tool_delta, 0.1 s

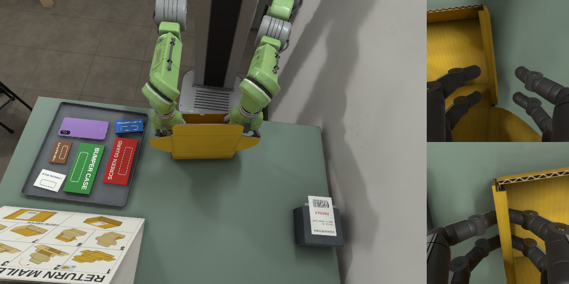R -75 773 373, 3 100 1, 100 -3 -5, 4, tips 18 -5 138, 18 15 142, -18 19 143, -18 0 143. L 154 704 352, 0 100 1, 100 0 -7, 40, tips 18 28 147, 18 -28 147, -18 -28 147, -18 28 146. Base. Camera 808, 9 91 41, 100 -10 0

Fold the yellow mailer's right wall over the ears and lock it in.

R479481501503499501497t500508495i500480491m500475489r500533473 L476486500501499500501t500500500i500500500m500500500r500500500 B500500500
